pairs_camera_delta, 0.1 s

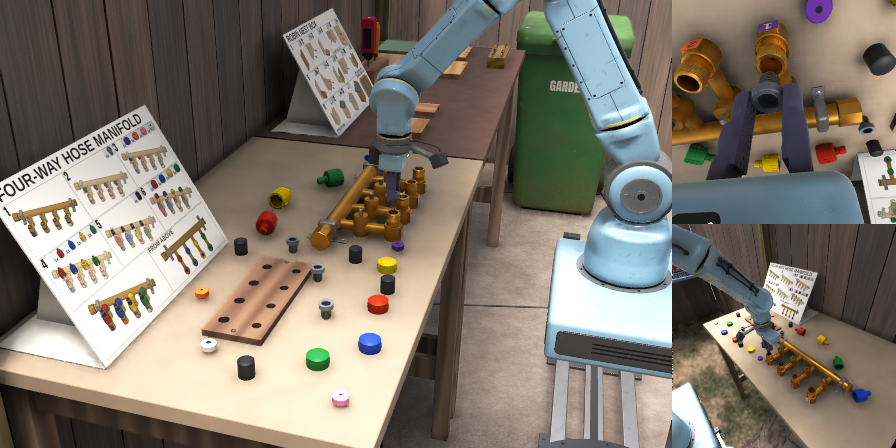R 106 -59 1409, -1 90 44, -30 41 -86, 22. Camera 662, 0 -90 -44

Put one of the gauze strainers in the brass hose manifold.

position x=+1 y=+9 z=+3 rotation rx=+0.0 ry=+0.0 rz=+0.0 grip=-8
